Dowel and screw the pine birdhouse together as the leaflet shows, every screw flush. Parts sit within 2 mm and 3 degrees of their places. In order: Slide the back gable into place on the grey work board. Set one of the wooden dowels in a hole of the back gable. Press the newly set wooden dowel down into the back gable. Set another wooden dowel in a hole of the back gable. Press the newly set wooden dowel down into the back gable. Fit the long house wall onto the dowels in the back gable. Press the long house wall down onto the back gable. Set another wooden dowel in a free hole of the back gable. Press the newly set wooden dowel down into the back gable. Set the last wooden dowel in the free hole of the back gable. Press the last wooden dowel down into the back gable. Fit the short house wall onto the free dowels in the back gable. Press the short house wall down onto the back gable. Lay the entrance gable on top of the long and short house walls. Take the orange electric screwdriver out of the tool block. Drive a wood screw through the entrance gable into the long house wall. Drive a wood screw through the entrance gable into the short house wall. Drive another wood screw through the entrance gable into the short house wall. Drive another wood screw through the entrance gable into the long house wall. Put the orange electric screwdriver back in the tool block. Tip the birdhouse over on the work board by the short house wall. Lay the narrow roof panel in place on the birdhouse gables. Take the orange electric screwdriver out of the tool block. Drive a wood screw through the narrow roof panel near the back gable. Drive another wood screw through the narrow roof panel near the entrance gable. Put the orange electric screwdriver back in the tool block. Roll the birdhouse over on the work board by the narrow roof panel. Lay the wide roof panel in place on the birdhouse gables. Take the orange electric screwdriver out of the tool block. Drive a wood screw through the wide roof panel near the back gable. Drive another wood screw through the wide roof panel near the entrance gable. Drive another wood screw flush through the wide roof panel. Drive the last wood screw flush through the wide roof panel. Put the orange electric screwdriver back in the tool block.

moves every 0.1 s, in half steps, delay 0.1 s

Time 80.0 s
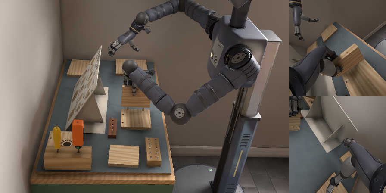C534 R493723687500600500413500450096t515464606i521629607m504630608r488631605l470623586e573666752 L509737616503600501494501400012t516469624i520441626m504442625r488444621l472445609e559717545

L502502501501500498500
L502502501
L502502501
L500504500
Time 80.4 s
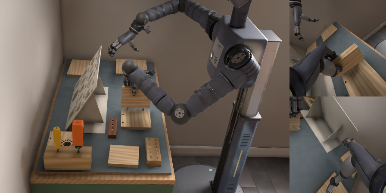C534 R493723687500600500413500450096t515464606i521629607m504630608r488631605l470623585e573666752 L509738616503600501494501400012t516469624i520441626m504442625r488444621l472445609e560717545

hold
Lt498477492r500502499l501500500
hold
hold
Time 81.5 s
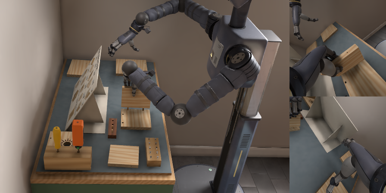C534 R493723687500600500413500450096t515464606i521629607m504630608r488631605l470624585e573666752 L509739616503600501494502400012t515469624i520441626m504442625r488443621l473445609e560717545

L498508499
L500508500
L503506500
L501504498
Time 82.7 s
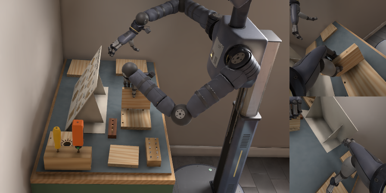C534 R493723687500600500413500450096t515464606i521629607m504630608r488631605l470624585e573666752 L509740616503600501494502400011t516468624i521442625m506442625r487444621l473446609e560718545

Li497536478
hold
hold
hold
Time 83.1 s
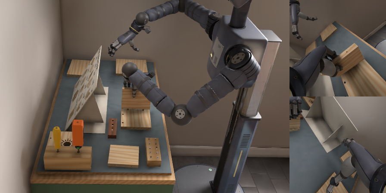C534 R493723687500600500413500450096t515464606i521629607m504630608r488631605l470624585e573666752 L509740616503600501494502400010t516468624i521442625m506443625r488444621l473446609e560718545

L501508498
L503514500
L503518500
L503522500
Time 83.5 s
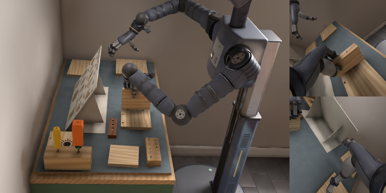C534 R493723687500600500413500450096t515464606i521629607m504630608r488631605l470624585e573666752 L509741616503600502494502400010t516468624i521442625m506443625r488444621l473446609e561718545

L503526500
L503528500
L503530500
L503534500t509444457i497535480
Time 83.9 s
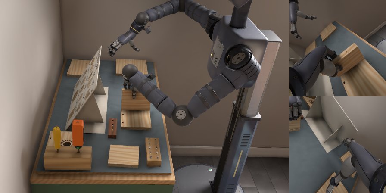C534 R493723687500600500413500450096t515464606i521629607m504630608r488631605l470624585e573666752 L509743616502600502494502400010t516468624i521442625m506443625r488444621l473446609e561719545

L503536500
L503538500
L503538500
L503538500
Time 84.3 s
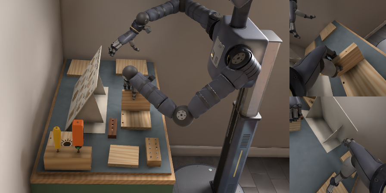C534 R493723687500600500413500450096t515464606i521629607m504630608r488631605l470624585e573666752 L509745616502600502493502400010t517468623i521442625m506443624r488445620l473446609e562720545

L503538500
L503538500
L503536500
L503538500
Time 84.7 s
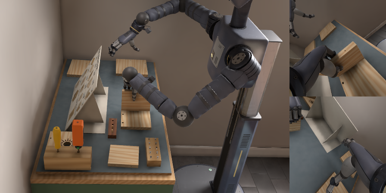C534 R493723687500600500413500450096t515464606i521629607m504630608r488631605l470624585e573666752 L509746616502600502493502400010t517469623i521442625m506444624r488445620l473446609e562720545

hold
hold
L503520500t504457477i498523489m499511495r500503499
L503510500t501489497i500506498m500503499r500501500l500501500
L503502500t500501500i500499500m500499500r500499500l500499500
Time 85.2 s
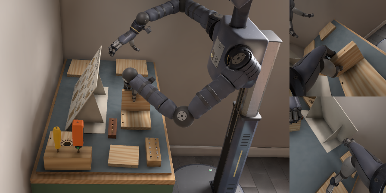C534 R493723687500600500413500450096t515464606i521629607m504630608r488631605l470624585e573666752 L509747616502600502493502400010t517469623i521442625m505443624r488445620l473446609e562720545

L503496500t500502500i499498500m501498500r500497500l500497500
Lt500502499i499497500m501496500r500496500
Lt500504499i500495500m500495500r500493500l499492500
L501498498t499511500i500486500m500486501r500487501l499484501
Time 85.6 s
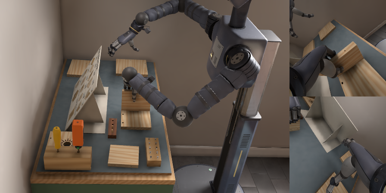C534 R493723687500600500413500450096t515464606i521629607m504630608r488631605l470624585e573666752 L509747616504600501493501400016t517472624i521440626m506441624r488442620l473444609e562720545

R500500500 L500496500t498510501i500486500m499486501r500486501l499485501
L500480500t498507501i500490500m499489501r500488501l499487501
L500462500t499502501m498495500l501491500
L500446500
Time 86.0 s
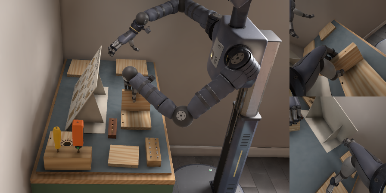C534 R493723687500600500413500450096t515464606i521629607m504630608r488631605l470624585e573666752 L510743616504600501494502400041t516482624i521425626m505426625r488426622l472427610e561719545

L500438500l501497499
L500444500
L500456500
L500476500
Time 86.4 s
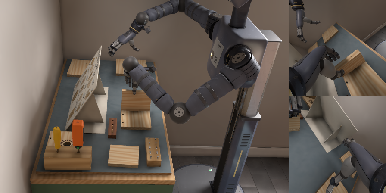C534 R493723687500600500413500450096t515464606i521629607m504630608r488631605l470624585e573666752 L510732616503600501494501400042t516482624i521425626m504425625r488425622l473422609e558715545

hold
hold
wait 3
L500502500
hold
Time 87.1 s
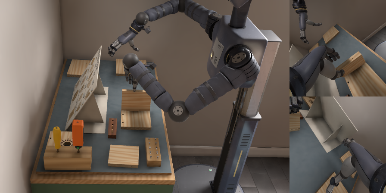C534 R493723687500600500413500450096t515464606i521629607m504630608r488631605l470624585e573666752 L509729616504600501494501400042t516482624i521425626m504425625r488425622l473422609e557714545

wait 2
Lt504497500i500496500m500499500
Lt529483498i501477498m500487503r500495501l499499500
Lt549462486i503458491m500461501r498475501l497491499
Lt548443468i505444478m500440490r497455494l493478494
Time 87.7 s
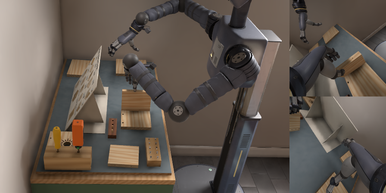C534 R493723687500600500413500450096t515464606i521629607m504630608r488631605l470624585e573666752 L509729616504600501494501400043t523479625i521419626m504422626r488424622l473422609e557714545

Lt521435456i504457477m501439476r496443480l490467486
Lt493446461m501460477r496456477l491466479
Lt486468475i501491492l495480486
Lt494490491i499500501m500496496
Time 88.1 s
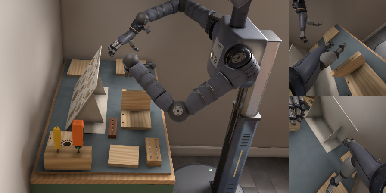C534 R493723687500600500413500450096t515464606i521629607m504630608r488631605l470624585e573666752 L509729616504600501494501400036t569410583i526363603m504354609r483366607l463390597e557714545

Lt498505504i494521517m499522515r500506505l500501501
Lt495521513i490555527m499570519r502546520l502520512
Lt483534514i493579521m501599487r506589503l510561508
Lt471544504i497570507m502582459r507590465l515576481
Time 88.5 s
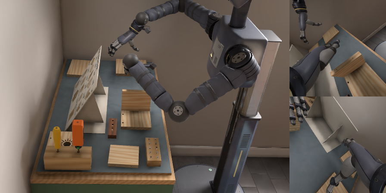C534 R493723687500600500413500450096t515464606i521629607m504630608r488631605l470624585e573666752 L509729616504600501494501400000t556409584i518394624m503394625r483384616l463392598e557714545

Lt469538496i500544497m503541455r505556447l512557459
Lt478526493i500516497r502517460
Lt488514497i500505499l504502481
Lt496503496i500502499m500500495l501500494
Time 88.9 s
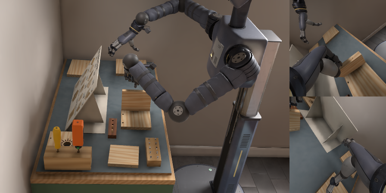C534 R493723687500600500413500450096t515464606i521629607m504630608r488631605l470624585e573666752 L509729616504600501494501400000t525453584i517449626m506457579r490460568l477461563e557714545

L503500500502492501500t499501499i500503499
L507498497503482502500t499501498i500501500r500500499
L512498497505470504500i500501500
L517496497507458507500
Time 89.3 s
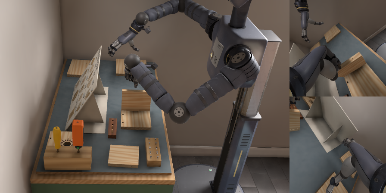C534 R493723687500600500413500450096t515464606i521629607m504630608r488631605l470624585e573666752 L510729616503600503500503400000t522455582i517451625m506456575r490460567l478462560e559715544

L521496498509450509500
L521496498510446507500
L521498498510446507500
L521498498509446509500
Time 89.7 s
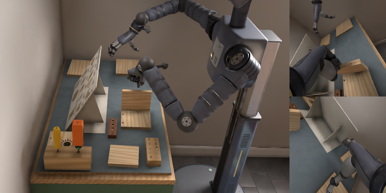C534 R493723687500600500413500450096t515464606i521629607m504630608r488631605l470624585e573666752 L514729615495600508536510407000t522456580i517452625m506456575r490460566l478462559e568723538

L521498498509444509500e547538507
L523496499509444509500e545540520
L523496499509446509500
L520498500509446509500
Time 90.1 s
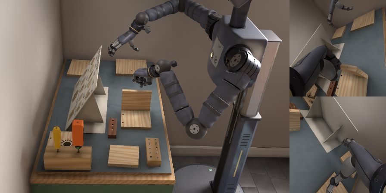C534 R493723687500600500413500450096t515464606i521629607m504630608r488631605l470624585e573666752 L518728615484598511570519431000t522456580i517452625m506456575r490460566l478462559e578731539

L520498500509446509500
L518498498507448507500
L513508499505460506500
L507528500502478504500
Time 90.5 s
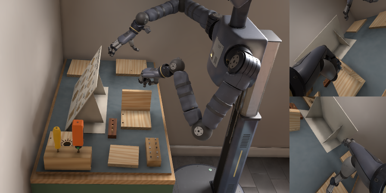C534 R493723687500600500413500450096t515464606i521629607m504630608r488631605l470624585e573666752 L523727615473596509591528469000t522456580i517452625m506456575r490460566l478462559e588740549

L503530500
L501516498
L501504498500500500500
L500500500
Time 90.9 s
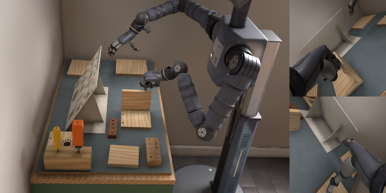C534 R493723687500600500413500450096t515464606i521629607m504630608r488631605l470624585e573666752 L523732615472596508592530475000t522456580i517452625m506456575r490460566l478462559e592741548

hold
hold
hold
L500506500
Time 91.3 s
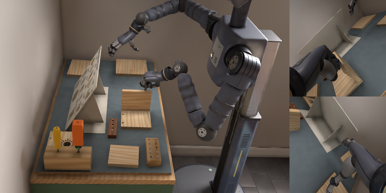C534 R493723687500600500413500450096t515464606i521629607m504630608r488631605l470624585e573666752 L523732615472596508592530475000t522456580i517452625m506456575r490460566l478462559e592741549

L500512500
L501514498
L501514498
L498520499
